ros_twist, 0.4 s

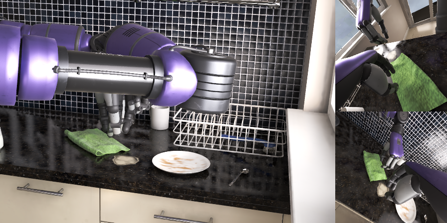R 637 150 136, 0 0 -100, 68 73 0, 20, tips 26 59 218, 41 105 219, 11 105 219, -17 70 115, -37 68 104. L 712 389 52, -2 -1 -100, -1 100 0, 46, tips 27 -46 217, 41 -119 219, 11 -119 219, -17 -71 113, -37 -69 103. Camera -12 -1170 614, 52 81 -27, 85 -53 4

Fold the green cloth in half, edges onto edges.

right_twist: {linear: {x: 0.000, y: 0.000, z: 0.000}, angular: {x: 0.00, y: 0.00, z: 0.00}}
right_gripper: {position: 0.020}
right_thumb: {thumb_x: 0.000, thumb_y: 0.000, thumb_z: 0.000}
right_index: {index_x: 0.000, index_y: 0.000, index_z: 0.000}
right_middle: {middle_x: 0.000, middle_y: 0.000, middle_z: 0.000}
right_ring: {ring_x: 0.000, ring_y: 0.000, ring_z: 0.000}
right_little: {little_x: 0.000, little_y: 0.000, little_z: 0.000}
left_twist: {linear: {x: 0.005, y: -0.003, z: -0.058}, angular: {x: 0.00, y: 0.00, z: 0.00}}
left_gripper: {position: 0.050}
left_thumb: {thumb_x: 0.000, thumb_y: 0.000, thumb_z: 0.001}
left_index: {index_x: 0.000, index_y: 0.000, index_z: 0.001}
left_middle: {middle_x: 0.000, middle_y: -0.003, middle_z: 0.001}
left_ring: {ring_x: 0.000, ring_y: 0.003, ring_z: -0.001}
left_little: {little_x: 0.000, little_y: -0.002, little_z: 0.001}
